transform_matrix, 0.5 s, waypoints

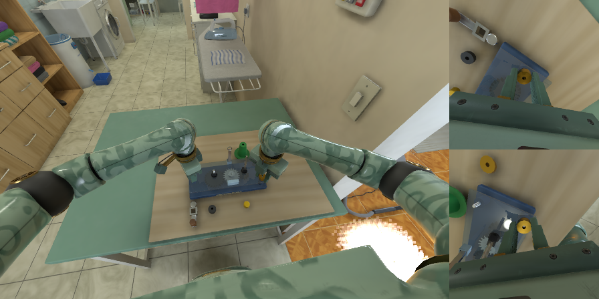R 400 -200 82, 0 0 -100, -81 -59 0, 24. L 448 49 82, 0 1 -100, 93 36 0, 24. Base. Head -10 51. Camera 129 -14 604, 62 -11 -78, -18 -98 0
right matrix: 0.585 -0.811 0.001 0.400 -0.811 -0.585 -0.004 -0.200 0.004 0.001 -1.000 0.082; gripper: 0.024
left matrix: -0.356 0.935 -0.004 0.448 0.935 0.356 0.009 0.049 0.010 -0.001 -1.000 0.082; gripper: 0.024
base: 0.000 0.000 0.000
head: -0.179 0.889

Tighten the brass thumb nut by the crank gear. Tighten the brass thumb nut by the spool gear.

right matrix: 0.586 -0.810 0.011 0.400 -0.810 -0.586 0.003 -0.200 0.004 -0.011 -1.000 0.083; gripper: 0.039
left matrix: -0.358 0.934 -0.015 0.447 0.934 0.358 0.001 0.048 0.006 -0.013 -1.000 0.082; gripper: 0.039
head: -0.180 0.889
